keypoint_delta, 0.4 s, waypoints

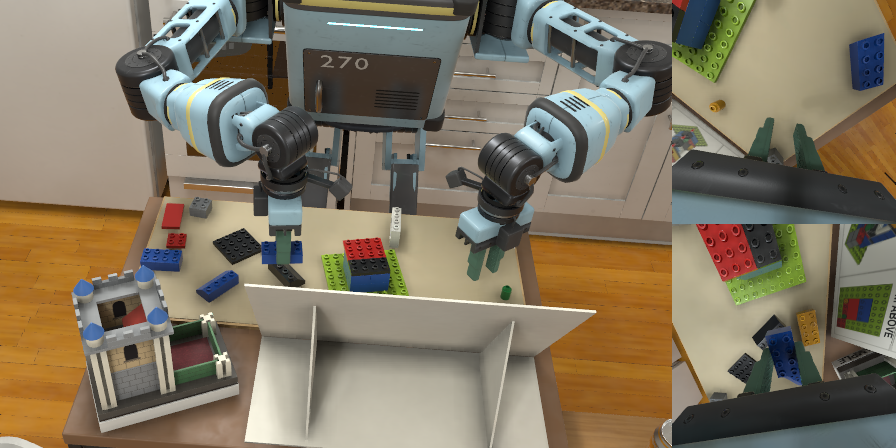R -39 857 930, -1 100 0, 9 0 -100, 30. L 283 890 938, -2 100 1, 85 1 53, 29. Base. Camera 956, 3 65 76, 100 -5 0

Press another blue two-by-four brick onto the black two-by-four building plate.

R610493507504501469499501530 L544510491498500503502500498 B500500500
